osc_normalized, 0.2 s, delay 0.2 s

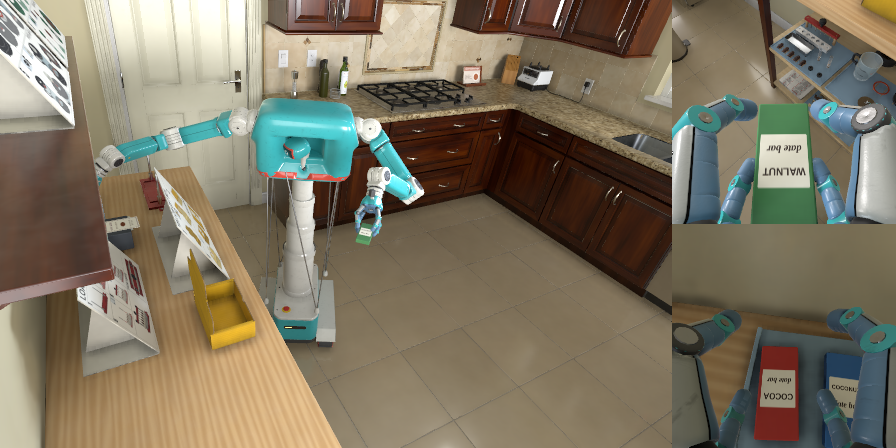R 336 -884 105, 43 -65 -63, -84 -4 -54, 89, tips 0 -51 123, 52 0 123, 0 52 123, -51 0 123. L 553 233 170, 75 -23 -63, 21 -81 54, 63, tips 0 37 123, 37 0 123, 0 -40 123, -40 0 123. Base. Camera 1830 -3 1029, -83 8 -55, 4 100 9

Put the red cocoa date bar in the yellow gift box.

[0.016, -0.002, -0.161, 0.000, 0.000, -0.027, -0.42, 0.000, 0.000, 0.000, 0.000, 0.000, 0.000, 0.000, 0.000, 0.000, 0.000, 0.000, 0.000, 0.000, 0.000, 0.000, 0.000, 0.000, 0.000, 0.23, 0.000, 0.000, 0.000, 0.000, 0.000, 0.000, 0.000, 0.000, 0.000, 0.000, 0.000, 0.000, 0.000, 0.000, 0.000]
